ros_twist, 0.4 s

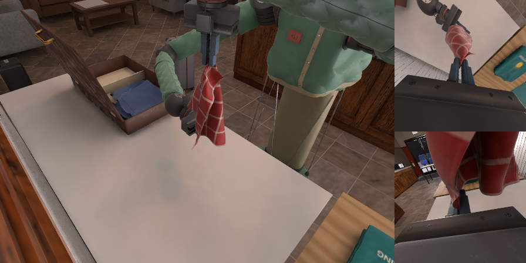R 702 37 207, 0 100 -7, 100 0 1, 2. L 748 25 481, 0 0 -100, -35 94 0, 7. Base. Camera 1146 394 736, -52 -53 -67, -72 69 1

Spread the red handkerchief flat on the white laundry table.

right_twist: {linear: {x: -0.001, y: -0.011, z: 0.003}, angular: {x: -0.04, y: 0.01, z: 0.00}}
right_gripper: {position: 0.000}
left_twist: {linear: {x: 0.000, y: 0.014, z: -0.003}, angular: {x: -0.03, y: 0.00, z: 0.03}}
left_gripper: {position: 0.007}
cmd_vel: {linear: {x: 0.000, y: 0.000}, angular: {z: 0.000}}
